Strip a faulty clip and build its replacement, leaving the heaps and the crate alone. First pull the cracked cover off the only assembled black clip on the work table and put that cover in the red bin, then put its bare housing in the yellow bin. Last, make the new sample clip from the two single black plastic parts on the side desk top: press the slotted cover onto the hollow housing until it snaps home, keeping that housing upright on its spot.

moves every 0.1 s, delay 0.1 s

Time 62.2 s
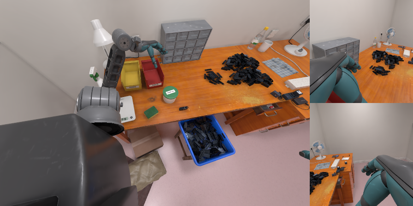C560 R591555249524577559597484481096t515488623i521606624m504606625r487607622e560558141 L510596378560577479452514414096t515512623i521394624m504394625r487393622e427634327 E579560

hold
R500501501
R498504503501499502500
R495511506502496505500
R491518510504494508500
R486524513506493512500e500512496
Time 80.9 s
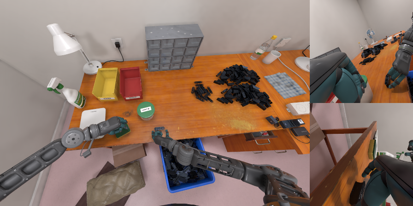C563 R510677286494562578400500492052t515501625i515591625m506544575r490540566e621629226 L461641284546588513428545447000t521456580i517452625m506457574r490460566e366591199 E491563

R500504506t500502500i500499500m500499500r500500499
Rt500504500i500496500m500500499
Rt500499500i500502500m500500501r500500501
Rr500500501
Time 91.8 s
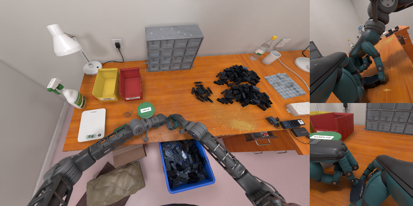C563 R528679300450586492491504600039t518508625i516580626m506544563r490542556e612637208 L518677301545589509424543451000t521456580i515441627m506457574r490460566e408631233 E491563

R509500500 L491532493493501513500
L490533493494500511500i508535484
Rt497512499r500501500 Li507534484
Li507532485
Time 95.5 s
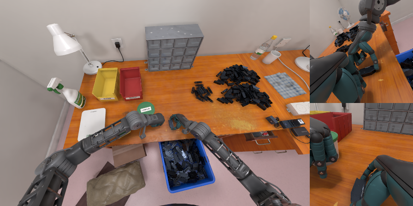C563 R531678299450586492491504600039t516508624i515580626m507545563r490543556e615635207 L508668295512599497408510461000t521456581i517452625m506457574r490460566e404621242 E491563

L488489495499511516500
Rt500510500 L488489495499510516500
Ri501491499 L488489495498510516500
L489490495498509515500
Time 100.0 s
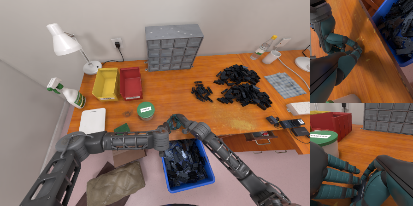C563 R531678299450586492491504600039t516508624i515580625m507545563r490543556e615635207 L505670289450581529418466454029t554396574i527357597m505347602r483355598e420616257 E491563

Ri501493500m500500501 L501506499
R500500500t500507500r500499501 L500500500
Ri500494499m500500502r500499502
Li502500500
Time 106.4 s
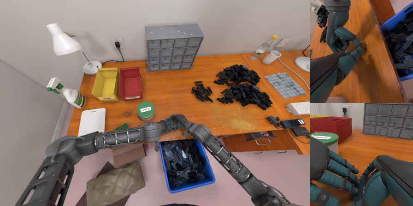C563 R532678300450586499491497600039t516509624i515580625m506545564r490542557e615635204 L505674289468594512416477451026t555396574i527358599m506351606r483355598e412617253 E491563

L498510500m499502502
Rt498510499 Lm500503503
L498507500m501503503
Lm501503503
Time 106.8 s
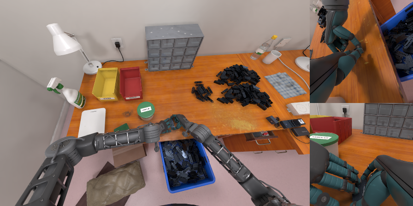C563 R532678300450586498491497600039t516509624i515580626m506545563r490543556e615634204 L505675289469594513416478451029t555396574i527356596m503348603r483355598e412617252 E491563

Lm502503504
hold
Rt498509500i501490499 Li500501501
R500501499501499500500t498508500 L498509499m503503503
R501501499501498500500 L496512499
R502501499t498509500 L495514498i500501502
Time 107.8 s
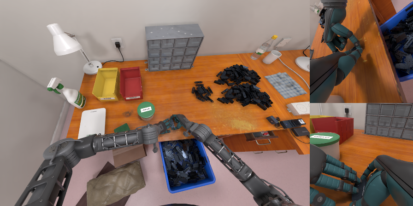C563 R532678299449586497488496599038t518509625i516581626m506545563r490543556e618633206 L504678288471595514415482451033t555396574i526353592m502343597r483355598e410618250 E491563

R504500499501498500500 L494520496
R504500499500498500500 Li502508510m506510512
Li502508510m507512514
Li502511513m507514515
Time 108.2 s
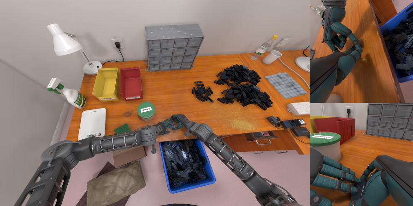C563 R533679299449586496486496599038t518510625i516581626m506545563r490543556e619632207 L504679288474595515415484450035t555396574i526351589m502341595r483355598e409619248 E491563

Li503510512m508514516
Li503510512m508513515
Lm508513514
L495517497i503511512m508516516
R504500499t494509499 L494520496i503511513m508517517
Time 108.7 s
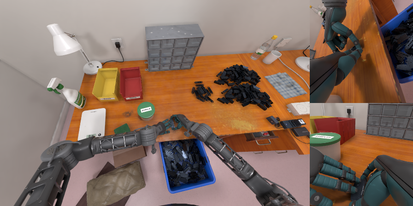C563 R532679299449586496486496599038t518510625i516581626m506545563r490543556e619632207 L504679288474595516415485450033t555396574i526352591m503342597r483355598e408619248 E491563

R505500500 L492523495i503512513m508515516
L490526494i502513514
R506500500 L490527494i502515516m508516517
R507500499 L490528493i502516517m509517518
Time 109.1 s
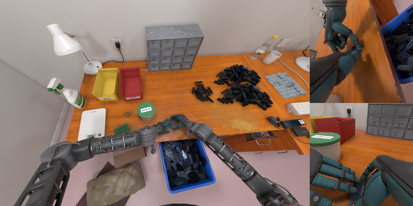C563 R533679299449586496486496599038t518509625i516580626m506545563r490543556e619632207 L504680288476596517414487450034t555396574i527351590m503341595r483355598e407619247 E491563

R508500500 L489530493m509519520
R508500500 L488531493i503517518m509521521
R509499500 L487532492i503519520m509524524
L488531492m509526526
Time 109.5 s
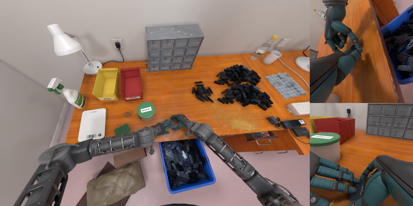C563 R533679299449586496486496599039t519509625i517580626m506545563r490543556e620631207 L503681288479596518414490451036t555396574i526350587m503340593r483355598e406620245 E491563

Li503522523m509528527
Li503523524m510530528
Li503524525m510531529
Li503526526m510531529
Li503527526m510533529
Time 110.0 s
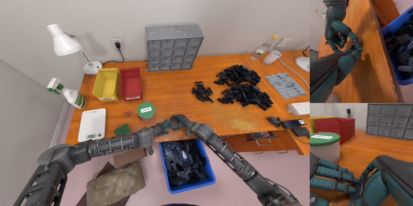C563 R533679299449586496485496599039t520509625i517580626m506545563r490543556e620631207 L503682288480596519413492451035t555396574i526350588m503340594r483355598e405620244 E491563

L488530492i503528526m510534530
R509499500 L487532492i503529527m510535530
R511499500500501499500 L487534492i503530527
R512499500500502499500t496511499i499488498 L486536492i504529526
R512499500501502498500 L486537491
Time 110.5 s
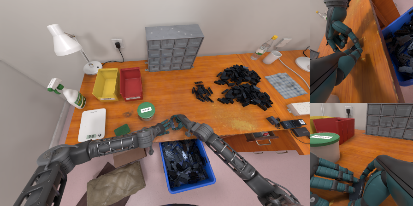C563 R534679299448586496487496599039t520509625i518580626m506545563r490543556e620631206 L503682288482596520413494451035t555396574i526351589m503341594r483355598e405620244 E491563

R512499500 L486537491m511535529
R512499500500501499500
hold
hold
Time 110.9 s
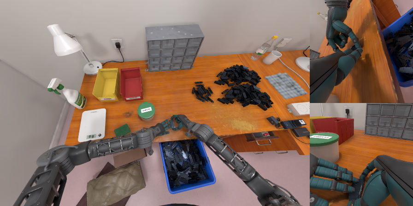C563 R534679299449586497487496599039t522509624i519580626m506545563r490543556e620631206 L503682288483596520413495451035t555396574i527351589m503341594r483355598e405621243 E491563

R512499501 Li505530526
R513499501 Lm511535529
R514499501
R515499501 Lm511535529
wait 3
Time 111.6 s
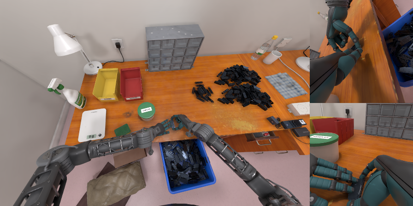C563 R534679299448586496487496599039t523509624i519580626m506545563r490543556e621631206 L503682288483596520413495451035t555396574i527351589m504341594r483355598e405621243 E491563

R516499501
R517499501
R517499501
hold
R515500501500501498500
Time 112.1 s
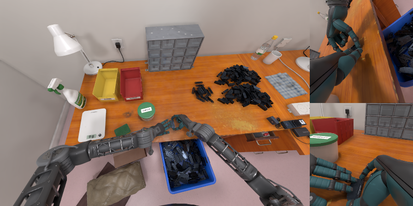C563 R535679300448586496487496599039t524509624i519581626m506545563r490543556e621630206 L503682288483596520413495451035t555396574i528351589m505341594r483355598e405621244 E491563

hold
hold
hold
R515500501501498499500
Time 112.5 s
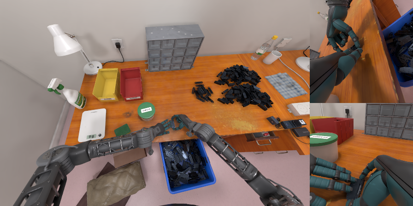C563 R535679300449586496487496599039t525509624i519580626m506545563r490543556e621630206 L503682288483596520413495451035t555396574i528351589m505341594r483355598e405621244 E491563

R515500501502495499500
R515500501
R514500501501499498500
hold
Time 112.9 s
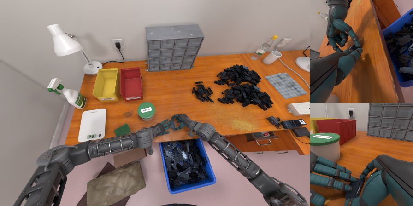C563 R536679300448586495482494598038t528509624i519581626m506545563r490543556e624628208 L503682288483596520413495451035t555396574i528351589m505341594r483355598e405621244 E491563

hold
R514501501502498498500
R515502501504496499500
R515503501505495499500
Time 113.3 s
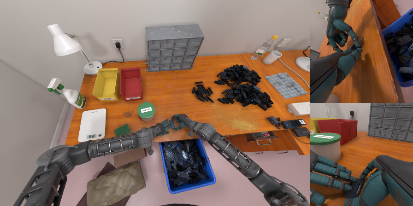C563 R536679300448586496479492597038t530510624i518581626m506545563r490543556e625627209 L503682288483596520413495451035t555396574i528351589m505341594r483355598e405621244 E491563

R515503501505495499500 Lm509535529
hold
R514503500502498498500
hold
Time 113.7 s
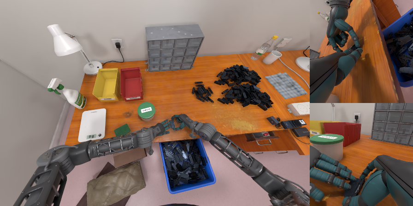C563 R536679300448585496474488596037t533510623i518581626m506545563r490543556e627625211 L503682288483596520413495451035t555396574i528351589m505341594r483355598e405621244 E491563

hold
Li503529526
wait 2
R513502501501496498500
R514502502501493498500
R515503502
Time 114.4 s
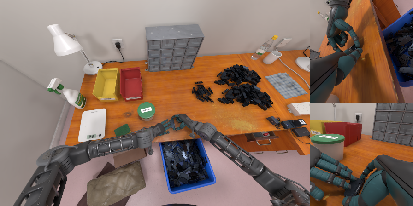C563 R536679300449586494470488595037t534511623i517581626m506545563r490543556e630622214 L503682288483596520413495451035t555396574i527351589m505341594r483355598e405621244 E491563

hold
hold
R515502501
R515502500501501498500
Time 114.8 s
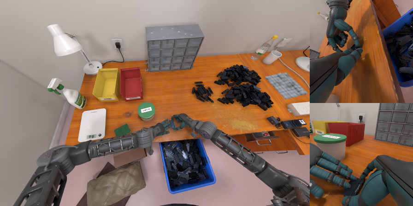C563 R536679300449585494469488594037t535511623i518581626m506545563r490543556e630621215 L503682288483596520413495451035t555396574i527351589m505341594r483355598e405621244 E491563

hold
R515502501
hold
hold
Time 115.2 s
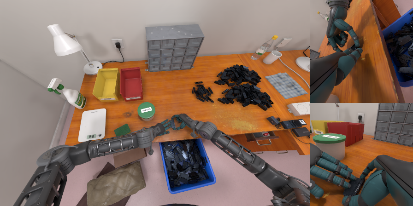C563 R537679300449586494470488595037t535512623i518582626m506545563r490543556e630622214 L504682288483596520413494451035t555396574i527351589m505341594r483355598e405621244 E491563

R516502501
R517502501
R517502501501501498500
hold
hold
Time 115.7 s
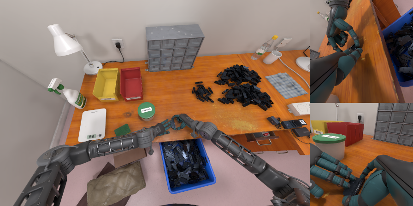C563 R537679300448586494470488595037t535512623i519582626m506545563r490543556e630622214 L504682288482596520413494451035t555396574i527351589m505341594r483355598e405621244 E491563

hold
R517503501 L486537490m509535529
R518503501 L486538490
R518503501501501498500
R511504499501500499500t481505501i498493500m500501499r500500499 Lm509535529
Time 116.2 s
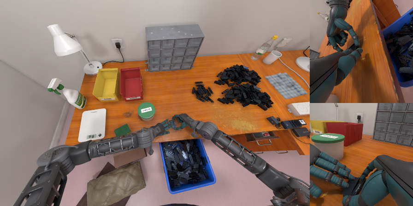C563 R538679300449586495471488595033t535513623i517578625m506545563r490543556e630621213 L504682289483596520413495451035t555396574i527351589m504341594r483355598e405621244 E491563

Rt480498501i498499500m500500502r500499502
Rm500499505r500498505
Rt480499501m500498507r500498506
Rm500499506r500499505
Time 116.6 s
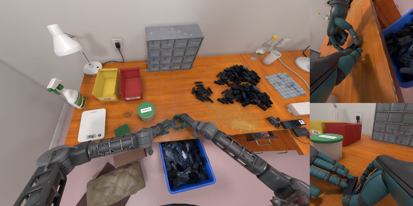C563 R539679300448586496472488595034t535512624i516579626m506544566r490542559e630621213 L504683288483596521413495451035t555396574i527351589m504341594r483355598e405621243 E491563

R509504499500500498500 L485536491
R507503498498504497500m500500503r500499503 L488529492m510535529e524498519
R505503497497508495500 L491522493
R503502496496510494500 L493516494
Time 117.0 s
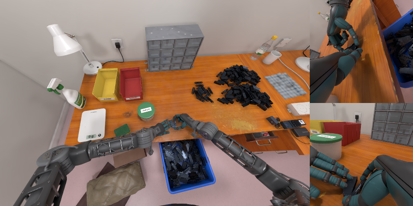C563 R539679300449586496474489596034t534512624i516578625m506543571r490541563e629623211 L504682288482596520413494451034t555396574i528351590m504342595r483355598e405620244 E491563

R502502496495511494500 L494512494i503528523
R501502497495512495500 L496508495i502527522m509530523
R500502497495511495500 L496505495i501525519m508528521
R501502497497507497500 L497503495i501521515m506526518
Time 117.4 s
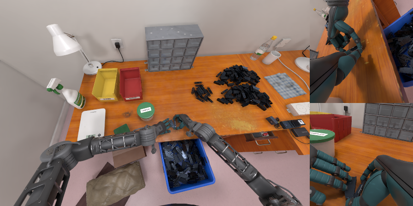C563 R537678300455589498492498600035t524511625i516579625m506543573r490540564e617633204 L506677289476596516414487450023t555396574i529364604m508352608r483355598e409618249 E491563

L500501496493499513500i501515510m505525516
Ri500504500m500500502r500500502 L504499494494495510500i498485489m504523515
L504501491495490508500i497478484m504519512
L502503490496491507500i497481485m503513508
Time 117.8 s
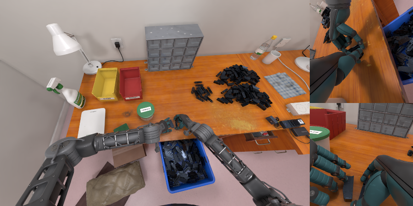C563 R538679300457590498496500600034t515512625i515579625m506543574r490540566e616634204 L507673288470595511418480446014t555396574i529371610m509362616r483355598e414619252 E491563

R499501498 L500505493i499491491m503509506
L499507496497499505500m503506504
L498507498m502505503
Li500499499m502501501
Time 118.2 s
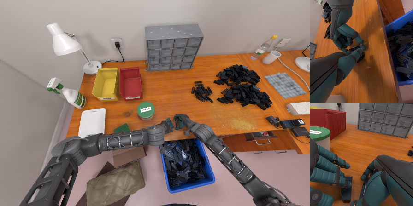C563 R538679300457590498496500600035t515512625i515581625m506543574r490540566e616634204 L508673286467594509422478441020t555396574i527357598m509363617r483355598e416619253 E491563

R500500499 L500500499500500500500m501500500
Lm501498498
Lm498494496
Lm495489491
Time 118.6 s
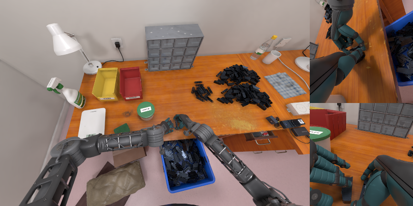C563 R538678299457590498496500600035t515512625i515581625m506543574r490540566e616634204 L508673286468594509422479441022t555396574i527356597m510361616r483355598e416619252 E491563

Lm495490491
R500501500t500498500i500502500
R500501500500499500500t500486500i500514500 L500497500m499494494
R500501501500498501500i500514500 L500490500
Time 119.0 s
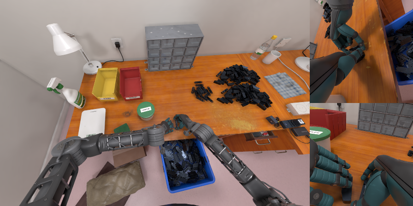C563 R538678299457590498496500600038t515511625i515583625m506543574r490540566e616634204 L508672286467594509422478441027t555396574i527356597m505350606r483355598e416619253 E491563

L499485499501501499500
L497484499502502499500
L497486498504504498500
R500500500 L498489498507506496500
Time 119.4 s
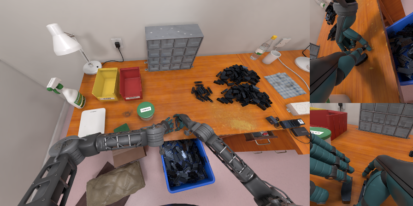C563 R538678300456590497494500600056t515498625i515596625m506543574r490540566e617633204 L508666286468594512421480443029t555396574i527356597m505346602r483355598e413617253 E491563

R501500501 L497492498508507496500
L497492497508508496500
R502501501 L498493498507507496500
R503501501 L498494498506506496500
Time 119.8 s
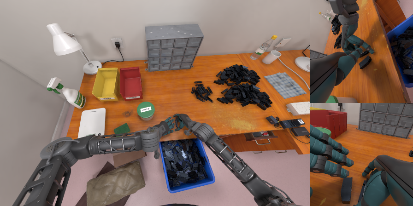C563 R538678300456590497494500600057t515498625i515596625m506543574r490540566e617633205 L507662286476594526414492450029t555396574i527356597m505346602r483355598e407616250 E491563

R504500500 L498495499505505497500
R505500500 L499496499504504498500
R505500501 L499498499503502498500
R505500501 L500499500501501499500
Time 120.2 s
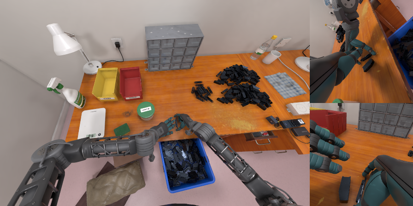C563 R540678300456590497494500600057t515498625i515596625m506543574r490540566e618632205 L506660286482592533411498455029t555396574i527356597m505346602r483355598e404615249 E491563

hold
hold
R500501500
hold
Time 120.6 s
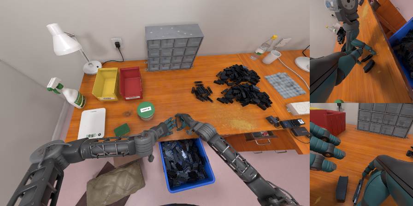C563 R541678300456590497494500600057t515498625i515596625m506543574r490540566e619631205 L506659286483592534410500456029t555396574i527356597m505346602r483355598e403615248 E491563

hold
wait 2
R499499502
hold
hold
